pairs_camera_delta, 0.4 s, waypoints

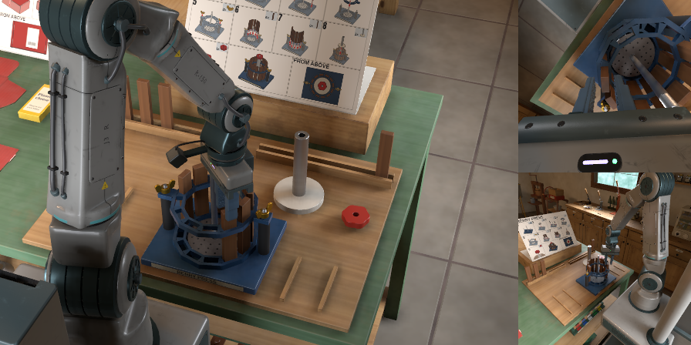R -57 61 1464, -2 75 67, -47 -60 65, 26. Base. Camera 1186, 1 -75 -66

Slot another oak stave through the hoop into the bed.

position x=+60 y=-55 z=+18 rotation rx=-0.3 ry=-22.4 rz=-20.0 grip=+3 | base forward=+0 left=+0 turn_left=+0.0
